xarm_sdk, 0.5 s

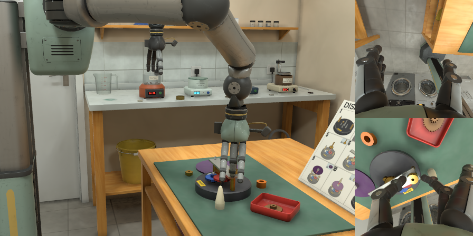R 493 -286 951, -1 0 -100, -46 -89 0, 31, tips 0 -26 145, 23 98 133, 0 24 147, -23 97 134. L 441 429 1165, 0 0 -100, 0 -100 0, 126, tips 0 76 145, 23 -74 147, 0 -74 147, -23 -74 147. Base. Camera 59 -1200 1320, 28 94 -22, 96 -28 1
right.set_servo_cartesian([492.6, -286.3, 950.8, 179.7, 0.6, -27.6])
right.set_gripper_position(212)
right.move_thumb(0.0, -25.6, 144.8)
right.move_index(23.0, 98.2, 133.0)
right.move_middle(0.0, 23.5, 146.7)
right.move_ring(-23.0, 97.4, 133.8)
left.set_servo_cartesian([440.6, 429.0, 1165.4, 179.9, 0.1, 0.0])
left.set_gripper_position(850)
left.move_thumb(0.0, 75.7, 144.9)
left.move_index(23.0, -74.1, 146.5)
left.move_middle(0.0, -74.1, 146.5)
left.move_ring(-23.0, -74.1, 146.5)
base.move(0.0, 0.0, 0.0)

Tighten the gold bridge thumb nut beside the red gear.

right.set_servo_cartesian([493.8, -284.8, 951.1, 180.2, 0.5, 31.8])
right.set_gripper_position(164)
right.move_thumb(0.0, -21.0, 144.9)
right.move_index(23.0, 102.2, 129.0)
right.move_middle(0.0, 19.0, 146.6)
right.move_ring(-23.0, 102.0, 130.4)
left.set_servo_cartesian([440.4, 429.0, 1165.4, 179.9, 0.0, 0.0])
base.move(0.1, 0.0, 0.0)
